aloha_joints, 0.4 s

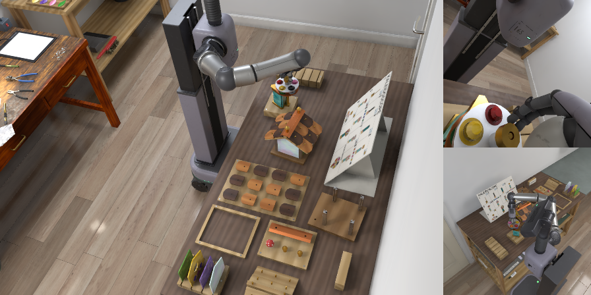R joints 121 49 67 94 -33 -93 -94, 412 -123 195, 0 0 -100, -72 69 0, 31, tips 12 17 105, 20 61 105, 6 61 105, -8 34 55. Torso joints 738. Base. Camera 864 -1493 1527, -33 54 -77, 92 37 -13
[2.107, 0.849, 1.163, 1.637, -0.581, -1.617, -1.648, 0.38, 0.012, 0.017, 0.105, 0.020, 0.061, 0.105, 0.006, 0.061, 0.105, -0.008, 0.034, 0.055, 0.738, 0.000, 0.000, 0.000]

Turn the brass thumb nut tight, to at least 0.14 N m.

[2.116, 0.855, 1.161, 1.651, -0.586, -1.604, -1.628, 0.27, 0.012, 0.022, 0.105, 0.020, 0.056, 0.105, 0.006, 0.056, 0.105, -0.009, 0.034, 0.055, 0.738, 0.000, 0.000, 0.000]
